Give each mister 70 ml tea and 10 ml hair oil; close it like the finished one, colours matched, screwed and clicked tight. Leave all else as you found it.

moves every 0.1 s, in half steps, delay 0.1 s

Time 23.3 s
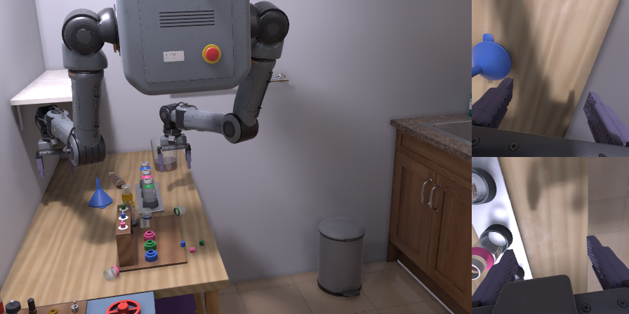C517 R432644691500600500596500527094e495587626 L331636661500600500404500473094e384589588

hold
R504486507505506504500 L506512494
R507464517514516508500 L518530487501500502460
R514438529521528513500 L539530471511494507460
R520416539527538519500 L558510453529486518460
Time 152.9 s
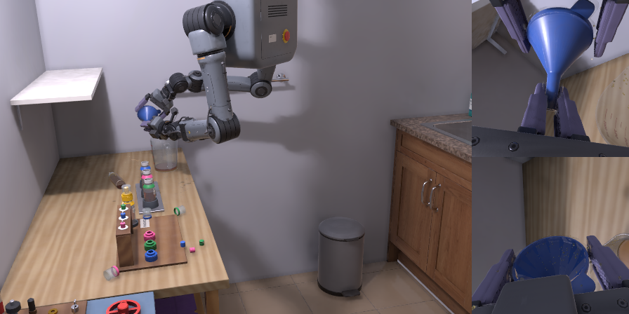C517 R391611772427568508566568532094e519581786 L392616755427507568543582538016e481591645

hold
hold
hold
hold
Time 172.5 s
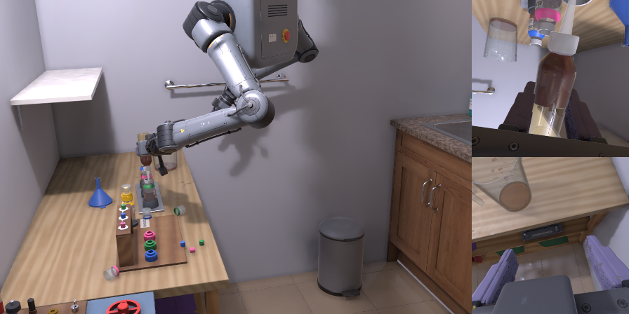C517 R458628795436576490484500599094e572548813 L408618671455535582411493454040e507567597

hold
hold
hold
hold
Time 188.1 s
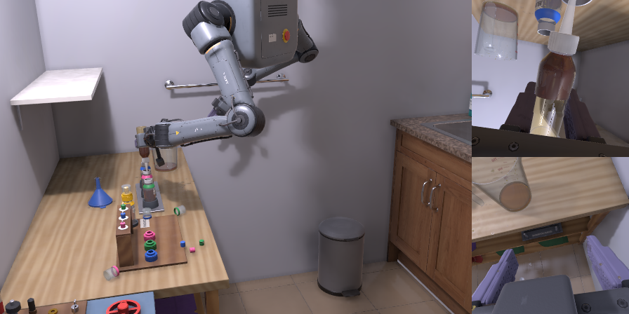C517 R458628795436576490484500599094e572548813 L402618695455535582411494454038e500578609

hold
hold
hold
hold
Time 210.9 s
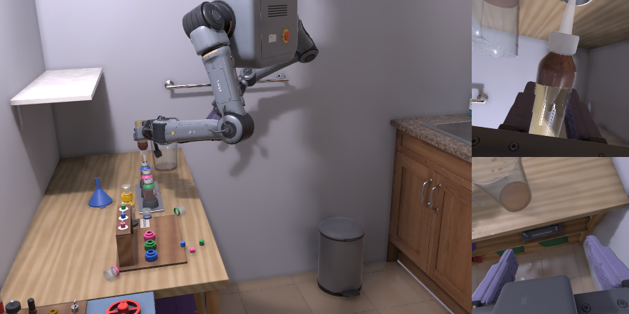C517 R458628795436576490484500599094e572548813 L395618719455535582411494454039e492587625

L489482501475512521500
L481514504451526539500e450508485
L474534503441534545500
L473542501438538544500
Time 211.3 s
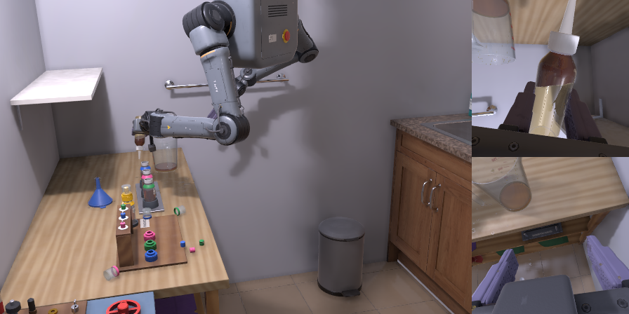C517 R458628795436576490484500599094e572548813 L393615720457544579410472467039e486588622

L475546500440542543500
L475546500440546541500
L475544500443550537500
L475542500444552534500e405490499
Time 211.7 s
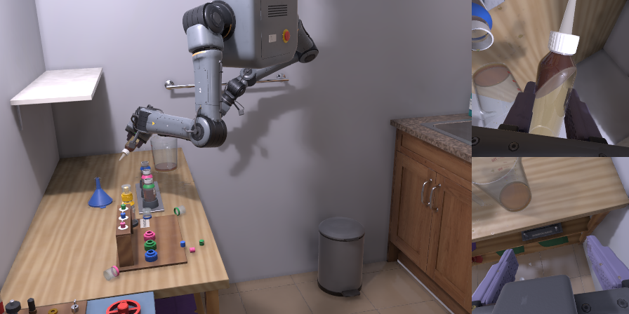C517 R458628795436576490485500599094e572548813 L388625720462565566423438516039e467588618

L477544499446556531500e406486509
L477544499447560528500e403482516
L474542499448564525500e405480526
L477542499450566521500e412478539
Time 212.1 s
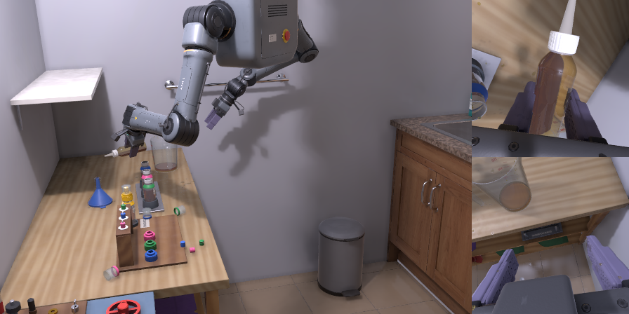C517 R458628795436576490485500599094e572548813 L381636720471583548464444575039e441584621

L477542499453568518500e416476547
L477542499454570512500e421474556
L477540499457572509500e427470566
L477538499457574506500e433466572
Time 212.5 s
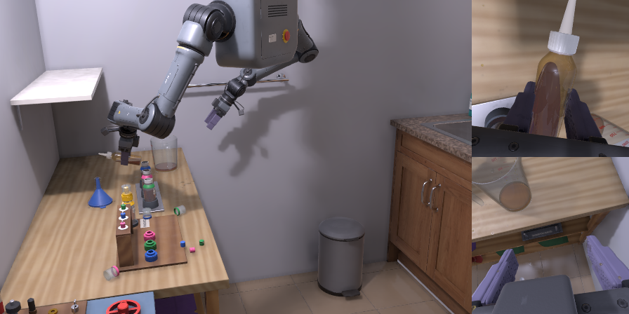C517 R458628795436576490485500599094e572548813 L377645720479593531510471595039e427580629

L478540498459574500500
L477540499461574497500
L478538501466576492500
L481538499469570490500
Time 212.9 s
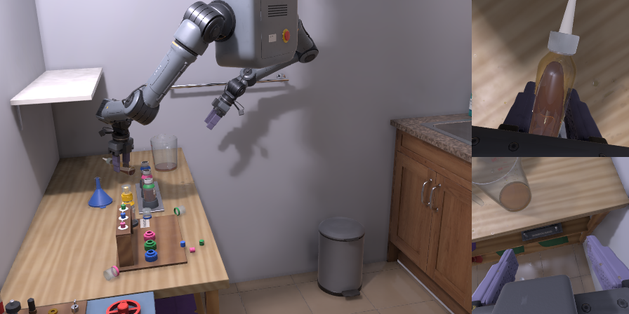C517 R457628795436576490485500599094e572548813 L371655720491599507568501574039e411568652

L486538496480544493500
L494538497492518498500
L500536496
L500528500
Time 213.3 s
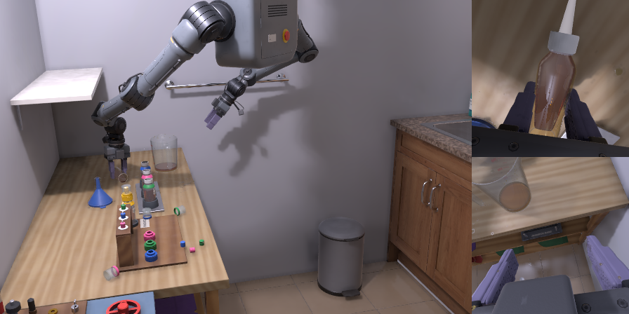C517 R458628795436577490484500599094e572548813 L368663719496600496586505551039e409564664

L500522500
L500516500500500500519
hold
L500502500
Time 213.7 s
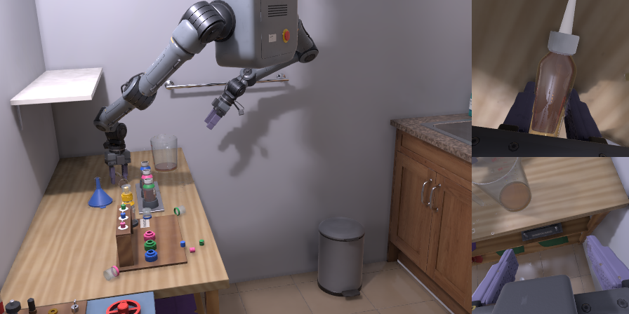C517 R458628795436577490484500599094e572548813 L368668719496600496586505551040e410564666

hold
hold
hold
hold
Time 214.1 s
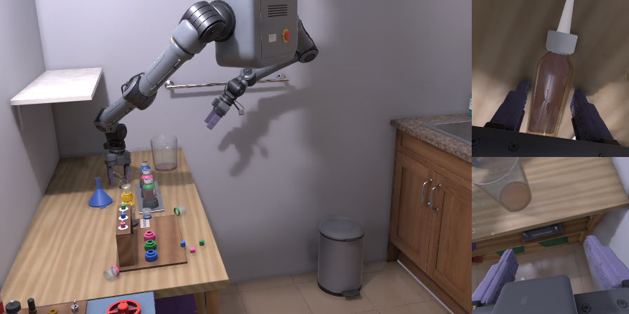C517 R457628795436576490484500599094e572548813 L368668719496600496586505551058e410564666

hold
hold
L501478502
L504454500500500500497
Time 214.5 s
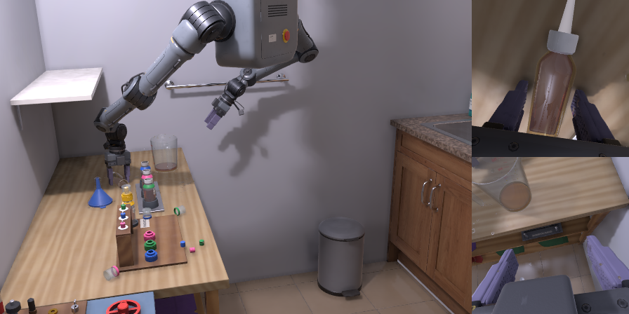C517 R458628795436577490484500599094e572548813 L369667719496600496586505551058e410564664

L514442485503500505500e497516430
L529444465507502508500e506526400
L543458441510502513500e516528378
L548468431510502517497
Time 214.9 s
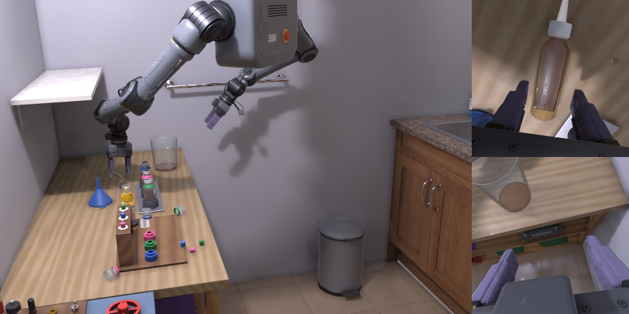C517 R458628795436577490484500599094e572548813 L373655714491600500586508550055e411569644

L554472421510504517500
L553472419509504516497
L547470413504504511500
L545468413499504507497
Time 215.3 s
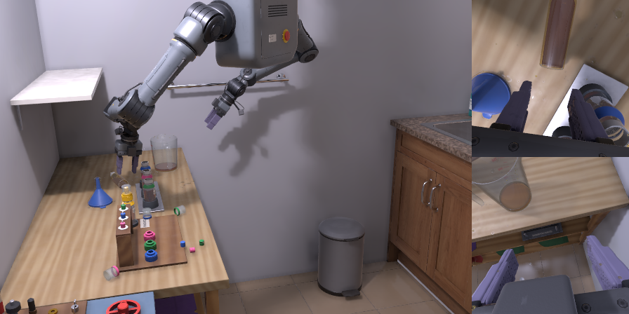C517 R458628795436576490484500599094e572548813 L383649699479597507586515549049e415569622

L541466410496502505500
L537466408496502505497
L535466407497504506500e520444413
L535466407496504505497e514432416
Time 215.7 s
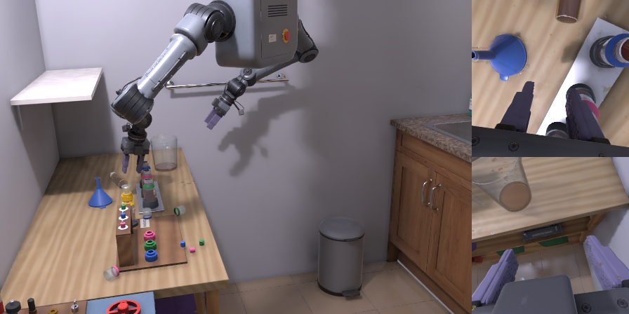C517 R457628795436576490484500599094e572548813 L393640677473596506586521547043e419556596

L533466408494502501500
L529466405493502495497
L528468404492504493500
L527468402492502493497
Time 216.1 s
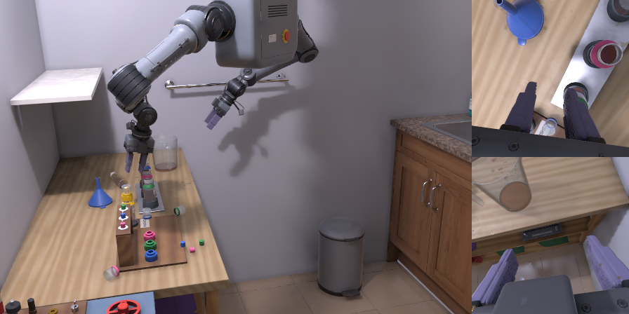C517 R458628795436576490484500599094e572548813 L399634659473596502587523544037e420542584

L524470401492502493500
L521476399491502492497
L520482397495504487500
L516484399501504481500
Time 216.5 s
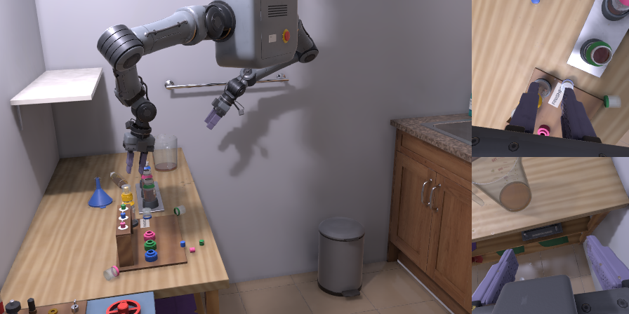C517 R458628795436576490484500599094e572548813 L405627636478597496589522541031e419515576

L512488399503504477500
L509492403505504476500
L506496421505502481500
L502498443504502486500
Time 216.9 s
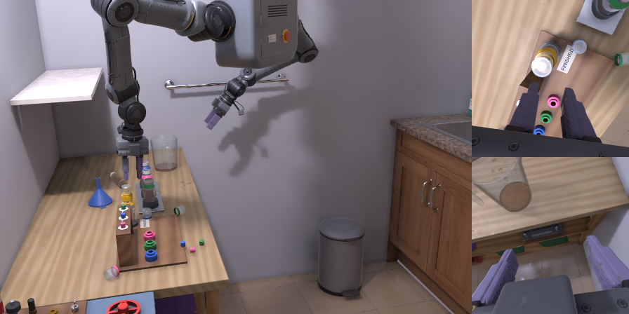C517 R457628795436576490484500599094e572548813 L408624612495600499592505538031e418486580

L502500471
L501500490
hold
hold
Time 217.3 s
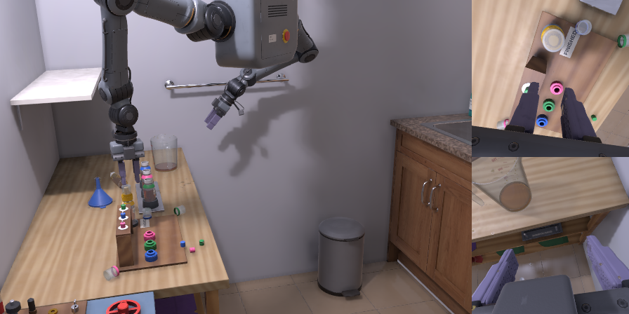C517 R458628795436577490484500599094e572548813 L408624606500600500593500537031e418484580

B498503500
B492512500
B484526500
B477537500
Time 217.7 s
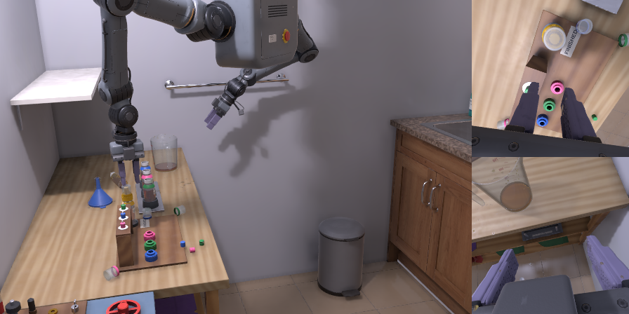C517 R458628792436577490484500599094e572548806 L408625603500600500593500537031e418484574

B475541500
B477538500
B482529500
B490515500
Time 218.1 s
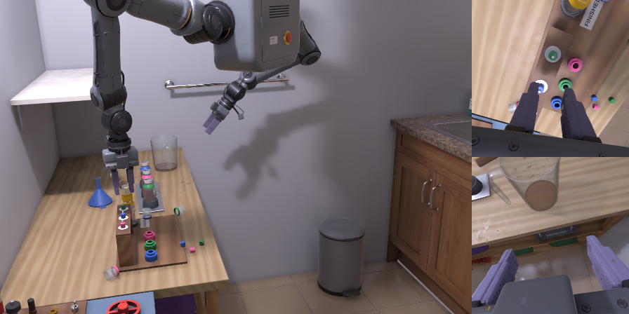C517 R457628773436576490484500599094e572548791 L408624584500600500593501537031e417484558

hold
hold
hold
hold
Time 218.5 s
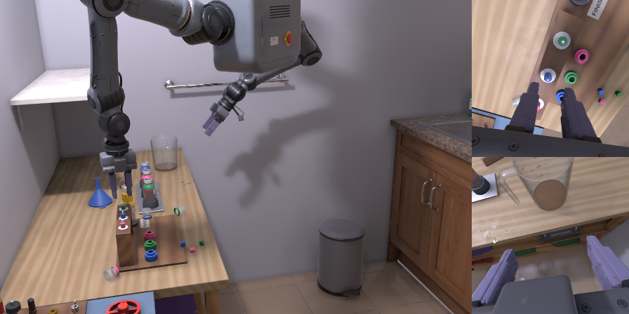C517 R457628769436576490485500599094e572548786 L408624580499600500593500537031e417484554

hold
hold
L498520497
L494542494
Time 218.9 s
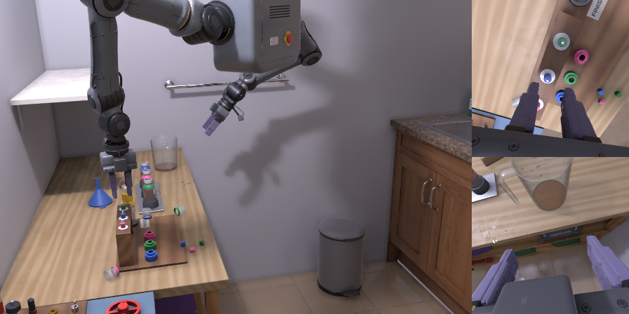C517 R457628769436577490484500599094e572548786 L408624580499600500593500537031e417484554

L495556496
L495558496
L498552497
L499540498
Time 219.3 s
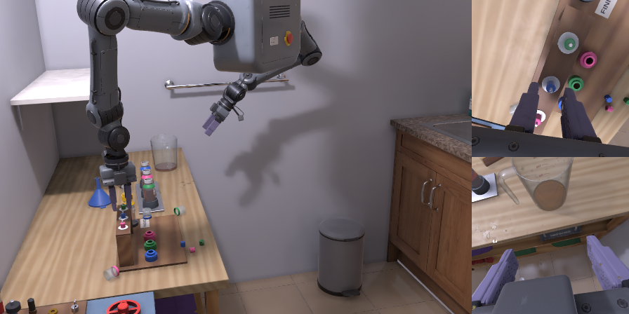C517 R457628769436577490484500599094e572548786 L407635579500600500593500537031e417496551

L500522500
hold
hold
L500500500500500500496
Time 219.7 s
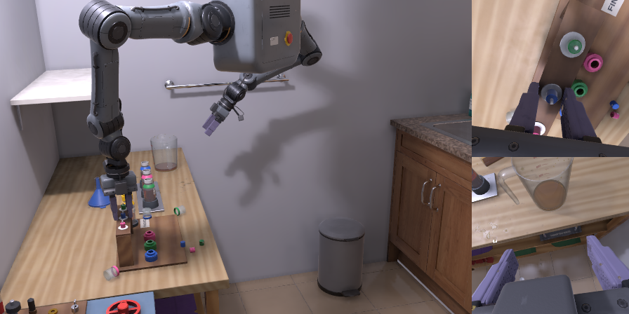C517 R457628769436577490484500599094e572548786 L407641579500600500593500537031e418502550

L500500500
hold
hold
L500500500500500500496
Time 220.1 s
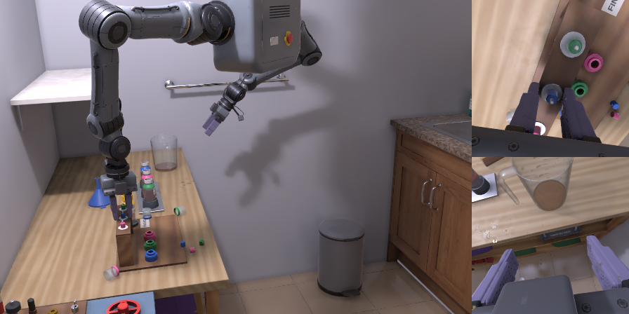C517 R457628769436576490484500599094e572548786 L406641579500600500593500537027e418502550

hold
L500500500500500500496
hold
L500500500500500500496
